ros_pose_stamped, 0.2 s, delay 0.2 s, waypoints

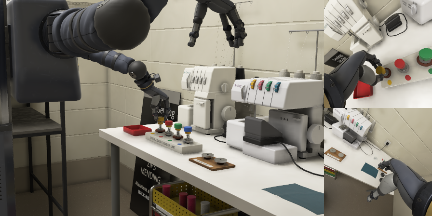R 380 -362 1138, 0 0 -100, 100 0 0, 96, tips 15 -12 123, 21 106 124, 4 106 125, -13 107 122, -28 104 102. L 553 319 836, 0 0 -100, -97 -26 0, 22, tips 16 -28 124, 24 -66 125, 6 -65 125, -10 -43 56, -22 -42 51. Base. Camera -169 -1252 1134, 42 90 -15, 91 -42 1
right_pose: {position: {x: 0.3799, y: -0.3623, z: 1.1382}, orientation: {x: 0.707, y: 0.707, z: -0.001, w: 0.000}}
right_gripper: {position: 0.0960}
right_thumb: {thumb_x: 0.0149, thumb_y: -0.0120, thumb_z: 0.1231}
right_index: {index_x: 0.0211, index_y: 0.1057, index_z: 0.1242}
right_middle: {middle_x: 0.0039, middle_y: 0.1063, middle_z: 0.1253}
right_ring: {ring_x: -0.0125, ring_y: 0.1067, ring_z: 0.1216}
right_little: {little_x: -0.0282, little_y: 0.1044, little_z: 0.1022}
left_pose: {position: {x: 0.5534, y: 0.3194, z: 0.8364}, orientation: {x: 0.793, y: -0.609, z: 0.000, w: 0.003}}
left_gripper: {position: 0.0222}
left_thumb: {thumb_x: 0.0157, thumb_y: -0.0281, thumb_z: 0.1240}
left_index: {index_x: 0.0241, index_y: -0.0656, index_z: 0.1250}
left_middle: {middle_x: 0.0063, middle_y: -0.0651, middle_z: 0.1249}
left_ring: {ring_x: -0.0100, ring_y: -0.0429, ring_z: 0.0559}
left_little: {little_x: -0.0218, little_y: -0.0416, little_z: 0.0507}
base: {forward: 0.0000, left: 0.0000, turn_left: 0.000}

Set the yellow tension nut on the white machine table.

right_pose: {position: {x: 0.3797, y: -0.3629, z: 1.1378}, orientation: {x: 0.707, y: 0.707, z: -0.001, w: 0.000}}
left_pose: {position: {x: 0.5534, y: 0.3194, z: 0.8364}, orientation: {x: 0.965, y: -0.262, z: 0.000, w: 0.000}}
left_gripper: {position: 0.0074}
left_thumb: {thumb_x: 0.0167, thumb_y: -0.0451, thumb_z: 0.1190}
left_index: {index_x: 0.0221, index_y: -0.0576, index_z: 0.1230}
left_middle: {middle_x: 0.0060, middle_y: -0.0581, middle_z: 0.1222}
left_ring: {ring_x: -0.0101, ring_y: -0.0431, ring_z: 0.0558}
left_little: {little_x: -0.0210, little_y: -0.0403, little_z: 0.0522}
base: {forward: -0.0002, left: 0.0000, turn_left: 0.000}
